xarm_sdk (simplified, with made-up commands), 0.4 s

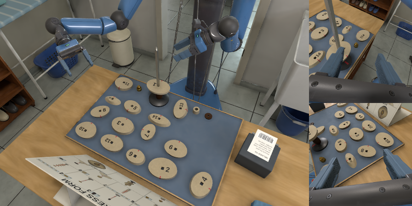R 642 -321 189, 35 76 -54, 91 -42 0, 93. L 413 44 235, 36 -76 -54, -91 -41 -3, 68. Base. Camera 1101 339 821, -53 -33 -78, -48 88 -5
right.set_servo_cartesian([642.3, -321.2, 188.8, 179.6, -57.4, 65.7])
right.set_gripper_position(843)
left.set_servo_cartesian([413.5, 44.0, 234.9, -176.9, -57.6, -68.3])
left.set_gripper_position(613)
base.move(0.0, 0.0, 0.0)

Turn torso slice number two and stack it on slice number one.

right.set_servo_cartesian([642.8, -320.6, 188.8, 179.6, -57.3, 65.7])
left.set_servo_cartesian([413.9, 44.7, 234.7, -177.1, -57.6, -68.2])
base.move(61.6, 66.2, -0.1)
